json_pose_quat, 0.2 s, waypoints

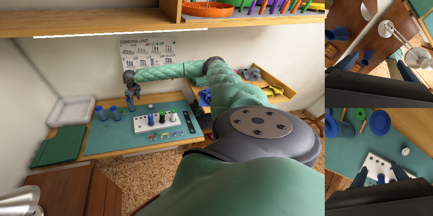R 755 -364 198, -1 -1 -100, 24 -97 0, 67. L 470 495 514, 0 0 -100, 0 -100 0, 110. Base. Head -43 46. Camera 119 -53 835, 50 -47 -73, -68 -73 0
{"right": {"position": [0.755, -0.364, 0.198], "rotation": [0.002, 0.993, 0.119, -0.005], "gripper": 0.067}, "left": {"position": [0.470, 0.495, 0.514], "rotation": [0.001, 1.000, 0.002, -0.002], "gripper": 0.110}, "base": [0.000, 0.000, 0.000], "head": [-0.746, 0.808]}

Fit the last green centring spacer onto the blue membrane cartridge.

{"right": {"position": [0.805, -0.340, 0.202], "rotation": [0.003, 0.999, 0.054, 0.001]}, "left": {"position": [0.471, 0.496, 0.513]}, "head": [-0.744, 0.807]}
